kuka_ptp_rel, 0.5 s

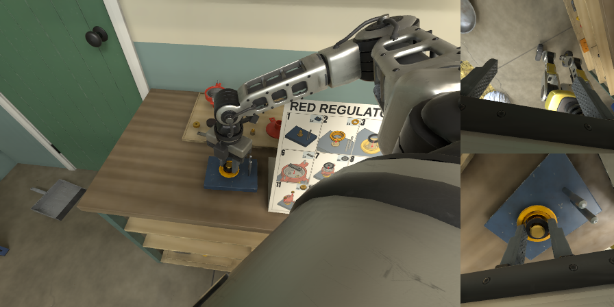R joints 75 62 -105 111 -108 67 -52, 370 -278 854, -1 0 -100, -96 -26 1, 32. L joints -3 124 36 118 -45 97 -137, 292 278 1247, 0 0 -100, 0 -100 0, 110. Torso joints 475. Base. Head -41 51. Camera 98 -50 1343, 48 -41 -77, -65 -76 0

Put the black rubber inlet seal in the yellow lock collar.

R: PTP_REL {A1 -0.30, A2 -0.20, A3 -0.09, A4 -0.28, A5 -0.25, A6 -0.32, A7 0.06}
R: GRIP(71.6)
